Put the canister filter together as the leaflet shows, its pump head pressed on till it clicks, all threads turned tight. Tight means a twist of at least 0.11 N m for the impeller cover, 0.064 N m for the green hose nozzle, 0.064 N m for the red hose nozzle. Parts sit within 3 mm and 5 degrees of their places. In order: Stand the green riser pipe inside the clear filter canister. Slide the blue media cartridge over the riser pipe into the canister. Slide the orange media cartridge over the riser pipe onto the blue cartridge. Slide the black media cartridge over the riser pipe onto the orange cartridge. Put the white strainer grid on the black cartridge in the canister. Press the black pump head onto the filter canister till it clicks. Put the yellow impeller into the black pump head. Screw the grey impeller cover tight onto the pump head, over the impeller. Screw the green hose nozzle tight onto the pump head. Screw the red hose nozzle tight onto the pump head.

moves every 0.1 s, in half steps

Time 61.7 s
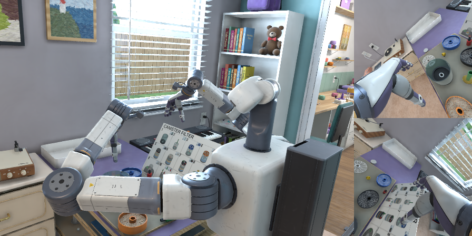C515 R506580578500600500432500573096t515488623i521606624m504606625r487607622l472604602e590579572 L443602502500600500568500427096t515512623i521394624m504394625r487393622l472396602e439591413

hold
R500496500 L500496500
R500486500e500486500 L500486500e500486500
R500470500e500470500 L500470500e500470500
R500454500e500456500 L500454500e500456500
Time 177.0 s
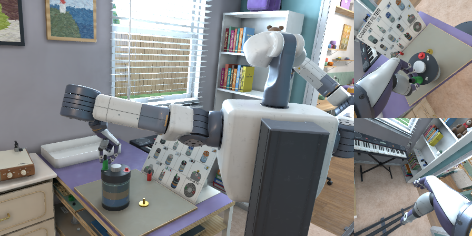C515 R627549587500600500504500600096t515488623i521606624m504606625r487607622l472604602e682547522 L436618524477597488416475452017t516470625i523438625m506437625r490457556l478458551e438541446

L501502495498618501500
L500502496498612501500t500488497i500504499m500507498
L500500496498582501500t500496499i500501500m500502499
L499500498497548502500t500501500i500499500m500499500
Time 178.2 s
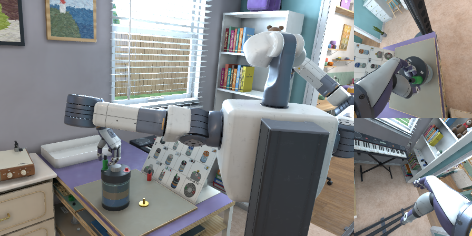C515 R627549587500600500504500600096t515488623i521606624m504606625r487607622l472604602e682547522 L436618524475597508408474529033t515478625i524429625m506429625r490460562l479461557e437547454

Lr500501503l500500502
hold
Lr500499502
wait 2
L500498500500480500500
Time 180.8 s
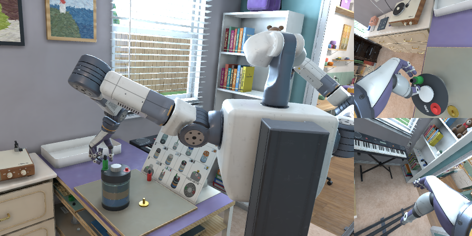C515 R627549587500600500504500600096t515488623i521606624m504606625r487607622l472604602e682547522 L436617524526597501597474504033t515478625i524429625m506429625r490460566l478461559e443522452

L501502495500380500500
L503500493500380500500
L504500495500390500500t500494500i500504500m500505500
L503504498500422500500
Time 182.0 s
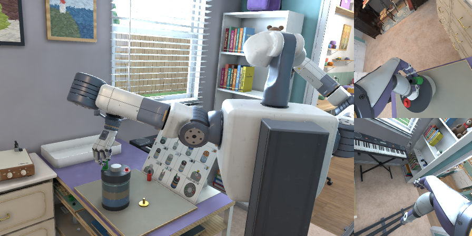C515 R627549587500600500504500600096t515488623i521606624m504606625r487607622l472604602e682547522 L436618523514597522552474581018t515472625i524439625m506439625r490460566l478461559e439533459

L498500504500582500500t502481495i499507498m499507497
L496500505500604500500t502483495r500500497
L498500504500614500500t501484495m499508497r500500497l501500498
L498500504500618500500m500508497l500500498
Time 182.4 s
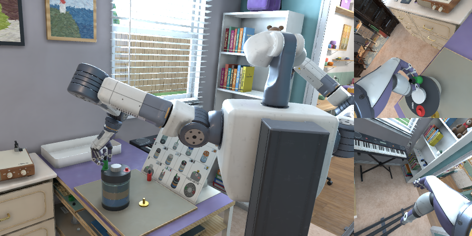C515 R627549587500600500504500600096t515488623i521606624m504606625r487607622l472604602e682547522 L436618524524597509591474533016t515470624i524439625m506439625r490460562l479461556e441526455

L499500505500620500500r500500497l500500498
L500500504500618500500r500500497l500500498
L503500505500616500500
L503500505500612500500i498508497r500499498l500499498
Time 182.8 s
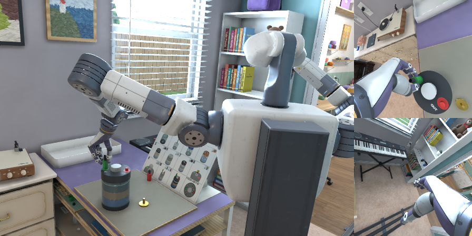C515 R627549587500600500504500600096t515488623i521606624m504606625r487607622l472604602e682547522 L436618524523597488586474456016t515469624i524438626m506438625r491460559l479461553e444520448

L504500502500604500500
L504500502500598500500
L505500501500594500500r499499499l500499499
L505500501499592498500e486542473
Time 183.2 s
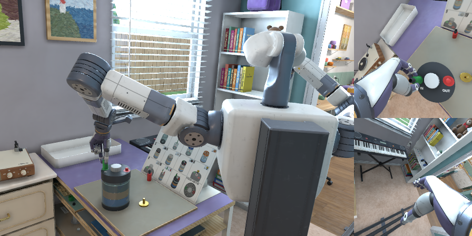C515 R627549587500600500504500600096t515488623i521606624m504606625r487607622l472604602e682547522 L436618524511597477545474414016t515469624i524438625m506438625r491459558l479460552e445520445

L504500500499590498500
L506500499499594498500t500485495r500499499l500499499
L506500499500600500500
L505500497500606500500
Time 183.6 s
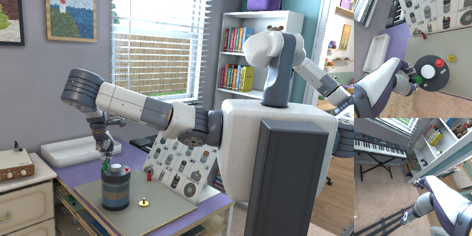C515 R627549587500600500504500600096t515488623i521606624m504606625r487607622l472604602e682547522 L436618524494597475477474406016t515470624i524439625m506438625r490458556l478458551e441531441

L505500497498612501500
L504500495498616501500
L504500495500618500500
L503500493500620500500
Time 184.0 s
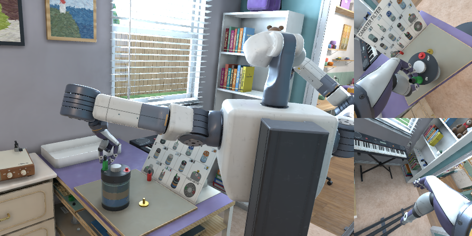C515 R627549587500600500504500600096t515488623i521606624m504606625r487607622l472604602e682547522 L436618524479597485423474442016t515470624i524439625m506438625r490458556l478458551e438540446

L503500493498620501500
L501500495498614501500t501488497i499506499m500506498r500499500
L500500496498584501500t500496499i500502499m500502499
L500500496500550500500t500501500i500499500m500499500r500501500
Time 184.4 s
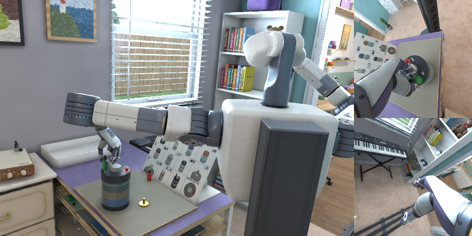C515 R627549587500600500504500600096t515488623i521606624m504606625r487607622l472604602e682547522 L436618524475597505405475520017t515470624i524439625m506439625r490457556l478458551e437546453

L499500498500522500500t500503500i500497500m500496500r500501500
Lt500505500i500495500m500494500
L500500500t500507500i500492500m500491500r500501504l500502504
Lt500505500m500494500l500501503
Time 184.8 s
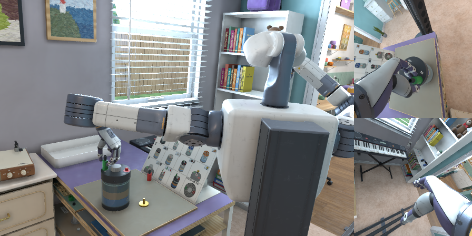C515 R627549587500600500504500600096t515488623i521606624m504606625r487607622l472604602e682547522 L436618524476597508408475529027t515475624i524433625m506433625r490459557l478458551e437547454

Lt500502500r500501507l501502506
L500498500501488502500l500500503
L501496502500458500500r500500504l500500503
L499494503500426500500r500500502l500500502
